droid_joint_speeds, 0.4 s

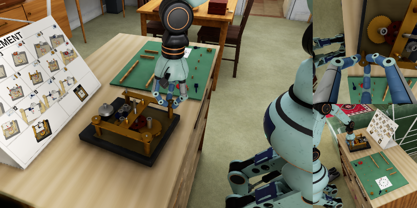R joints -21 15 119 -3 36 51, 373 157 89, 2 3 -100, 89 -46 0, 17, tips 0 -18 147, 13 4 145, -10 13 145. Torso joints 268. Base. Camera 238 686 500, 25 -75 -61, -95 -31 -1

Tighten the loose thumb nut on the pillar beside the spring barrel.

[0.00, 0.00, -0.01, 0.00, 0.00, 0.00, 0.82, -0.003, -0.062, 0.023, 0.055, 0.014, 0.024, -0.036, 0.068, 0.028, 0.000, 0.000, 0.000, 0.000]
